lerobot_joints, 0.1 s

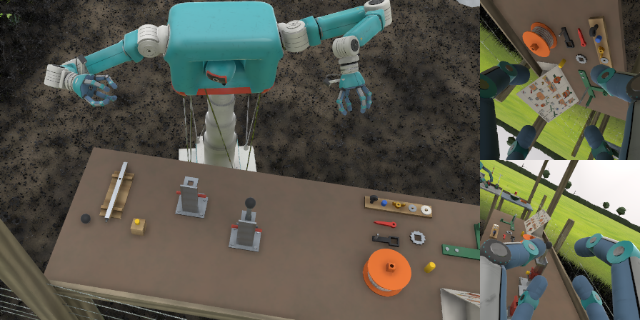R joints 1 64 39 111 -37 60 -115, 372 -394 1277, 50 86 12, 84 -45 -30, 39, tips 0 -26 123, 26 0 123, 0 26 123, -26 0 123. L joints 105 114 -80 136 80 -74 63, 404 431 1192, 69 19 -70, -68 -17 -71, 74, tips 0 44 123, 43 0 123, 0 -43 123, -43 0 123. Torso joints 462. Base. Camera 1443 -140 2458, -55 10 -83, 9 99 5
{"right_j1.pos": 1.3, "right_j2.pos": 64.1, "right_j3.pos": 39.1, "right_j4.pos": 111.1, "right_j5.pos": -37.3, "right_j6.pos": 59.9, "right_j7.pos": -115.4, "right_grip.pos": 31, "right_thumb_x.pos": 0.0, "right_thumb_y.pos": -26.4, "right_thumb_z.pos": 123.2, "right_index_x.pos": 26.5, "right_index_y.pos": 0.0, "right_index_z.pos": 123.1, "right_middle_x.pos": 0.0, "right_middle_y.pos": 26.5, "right_middle_z.pos": 123.1, "right_ring_x.pos": -26.5, "right_ring_y.pos": 0.0, "right_ring_z.pos": 123.1, "left_j1.pos": 105.0, "left_j2.pos": 113.9, "left_j3.pos": -79.6, "left_j4.pos": 135.9, "left_j5.pos": 79.8, "left_j6.pos": -73.6, "left_j7.pos": 62.8, "left_grip.pos": 59, "left_thumb_x.pos": 0.0, "left_thumb_y.pos": 43.8, "left_thumb_z.pos": 123.0, "left_index_x.pos": 43.2, "left_index_y.pos": 0.0, "left_index_z.pos": 122.8, "left_middle_x.pos": 0.0, "left_middle_y.pos": -43.5, "left_middle_z.pos": 123.1, "left_ring_x.pos": -43.5, "left_ring_y.pos": 0.0, "left_ring_z.pos": 122.9, "t1.pos": 461.6, "forward.pos": 0.0, "left.pos": 0.0, "turn_left.pos": 0.0}

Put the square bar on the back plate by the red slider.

{"right_j1.pos": 5.4, "right_j2.pos": 62.5, "right_j3.pos": 33.4, "right_j4.pos": 108.2, "right_j5.pos": -35.5, "right_j6.pos": 47.1, "right_j7.pos": -108.8, "right_grip.pos": 31, "right_thumb_x.pos": 0.0, "right_thumb_y.pos": -26.5, "right_thumb_z.pos": 123.2, "right_index_x.pos": 26.4, "right_index_y.pos": 0.0, "right_index_z.pos": 123.5, "right_middle_x.pos": 0.0, "right_middle_y.pos": 26.4, "right_middle_z.pos": 123.5, "right_ring_x.pos": -26.4, "right_ring_y.pos": 0.0, "right_ring_z.pos": 123.5, "left_j1.pos": 105.1, "left_j2.pos": 113.9, "left_j3.pos": -79.5, "left_j4.pos": 135.8, "left_j5.pos": 79.9, "left_j6.pos": -73.7, "left_j7.pos": 62.7, "left_grip.pos": 59, "left_thumb_x.pos": 0.0, "left_thumb_y.pos": 44.0, "left_thumb_z.pos": 123.0, "left_index_x.pos": 43.6, "left_index_y.pos": 0.0, "left_index_z.pos": 122.8, "left_middle_x.pos": 0.0, "left_middle_y.pos": -43.6, "left_middle_z.pos": 123.0, "left_ring_x.pos": -43.0, "left_ring_y.pos": 0.0, "left_ring_z.pos": 123.2, "t1.pos": 461.2, "forward.pos": -0.2, "left.pos": 0.0, "turn_left.pos": 0.0}
